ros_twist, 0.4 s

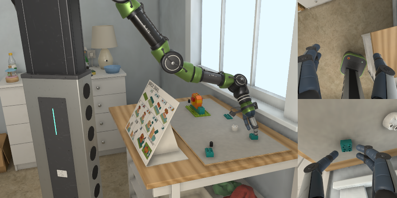R 231 -799 56, 13 -29 -95, 96 29 5, 44, tips 0 -31 145, 12 30 147, -12 30 146. L 475 220 256, 19 10 -98, 19 -98 -6, 126, tips 0 75 145, 12 -74 147, -12 -74 147. Base. Camera -1126 -646 634, 92 24 -30, 24 -97 -4

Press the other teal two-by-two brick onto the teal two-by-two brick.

right_twist: {linear: {x: 0.000, y: -0.001, z: -0.043}, angular: {x: 0.00, y: 0.00, z: -0.01}}
right_gripper: {position: 0.029}
right_thumb: {thumb_x: 0.000, thumb_y: 0.021, thumb_z: -0.002}
right_index: {index_x: 0.000, index_y: -0.019, index_z: -0.001}
right_middle: {middle_x: 0.000, middle_y: -0.018, middle_z: -0.001}
left_twist: {linear: {x: 0.000, y: 0.000, z: 0.000}, angular: {x: 0.00, y: 0.00, z: 0.00}}
left_gripper: {position: 0.126}
left_thumb: {thumb_x: 0.000, thumb_y: 0.000, thumb_z: 0.000}
left_index: {index_x: 0.000, index_y: 0.000, index_z: 0.000}
left_middle: {middle_x: 0.000, middle_y: 0.000, middle_z: 0.000}
cmd_vel: {linear: {x: 0.000, y: 0.000}, angular: {z: 0.000}}
